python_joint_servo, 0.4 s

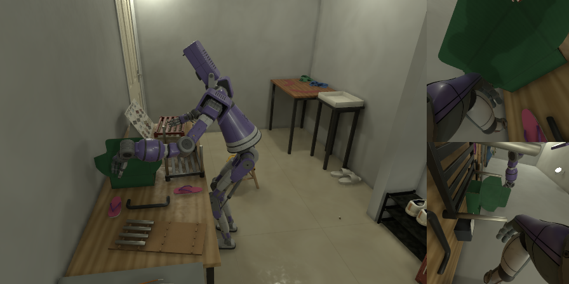R joints 11 70 -22 124 24 14 -35, 440 -178 172, 91 21 -36, -9 94 34, 71, tips 15 4 124, 21 90 125, 4 90 125, -13 90 121. L joints 57 57 4 59 80 -82 -88, 519 554 183, 28 19 -94, -57 82 0, 30, tips 15 -24 124, 21 -69 125, 4 -70 125, -13 -70 122. Torso joints 431. Base. Camera -167 1687 955, 14 -89 -43, -99 -15 -1
right.servo_j([0.190, 1.217, -0.384, 2.157, 0.423, 0.245, -0.615])
right.gripper.move(0.071)
right.move_thumb(0.015, 0.004, 0.124)
right.move_index(0.021, 0.090, 0.125)
right.move_middle(0.004, 0.090, 0.125)
right.move_ring(-0.013, 0.090, 0.121)
left.servo_j([0.999, 1.001, 0.073, 1.037, 1.393, -1.437, -1.542])
left.gripper.move(0.030)
left.move_thumb(0.015, -0.024, 0.124)
left.move_index(0.021, -0.069, 0.125)
left.move_middle(0.004, -0.070, 0.125)
left.move_ring(-0.013, -0.070, 0.122)
torso.move(0.431)
base.move(0.000, 0.000, 0.000)

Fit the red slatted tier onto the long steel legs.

right.servo_j([0.083, 1.262, -0.198, 2.156, 0.629, 0.120, -0.471])
right.move_thumb(0.014, 0.004, 0.124)
left.servo_j([1.000, 1.000, 0.072, 1.037, 1.392, -1.436, -1.542])
left.gripper.move(0.031)
left.move_thumb(0.014, -0.024, 0.124)
left.move_ring(-0.013, -0.070, 0.121)
